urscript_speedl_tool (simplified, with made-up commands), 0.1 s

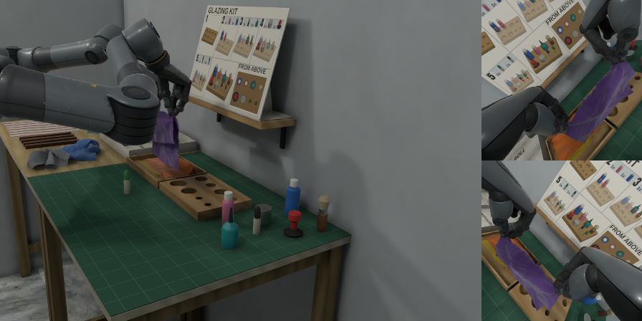R -176 265 1210, 0 100 -1, 69 1 72, 0, tips 15 41 124, 23 47 123, 6 50 124, -14 43 56. L -268 288 1350, -1 100 1, -93 -1 -38, 0, tips 16 -43 124, 24 -57 124, 6 -55 126, -14 -43 56. Base. Camera 531, 1 32 95, 100 -5 0

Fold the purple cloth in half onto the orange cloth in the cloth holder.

right: speedl(in_tool([0.126, 0.065, 0.022, 0.00, 0.00, 0.00]), a=5)
right: rq_move(255)
right: set_thumb([0.000, 0.000, 0.000])
right: set_index([0.000, 0.000, 0.000])
right: set_middle([0.000, 0.000, 0.000])
right: set_ring([0.000, 0.000, 0.000])
left: speedl(in_tool([-0.145, -0.008, 0.023, 0.00, 0.00, 0.00]), a=5)
left: rq_move(255)
left: set_thumb([0.000, 0.000, 0.000])
left: set_index([0.000, 0.000, 0.000])
left: set_middle([0.000, 0.000, 0.000])
left: set_ring([0.000, 0.000, 0.000])
set_base([0.000, 0.000, 0.00])
